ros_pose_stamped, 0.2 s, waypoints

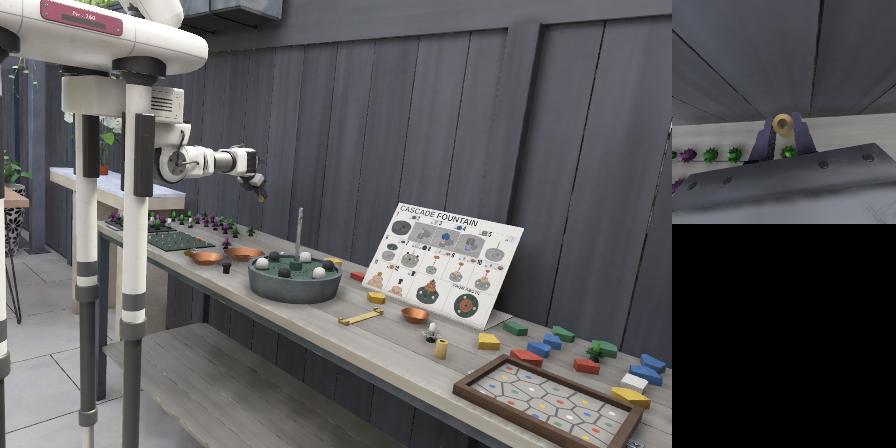R 930 465 182, 72 12 -68, 16 -99 -1, 23. Base. Camera -330 -1141 446, 72 67 -17, 69 -72 11
pose: {position: {x: 0.9301, y: 0.4653, z: 0.1817}, orientation: {x: -0.914, y: -0.072, z: -0.397, w: 0.036}}
gripper: {position: 0.0233}
base: {forward: 0.0000, left: 0.0000, turn_left: 0.000}

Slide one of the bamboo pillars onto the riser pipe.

pose: {position: {x: 0.9304, y: 0.4647, z: 0.1808}, orientation: {x: -0.914, y: -0.072, z: -0.397, w: 0.036}}
gripper: {position: 0.0002}
base: {forward: -0.0027, left: -0.0405, turn_left: 0.000}
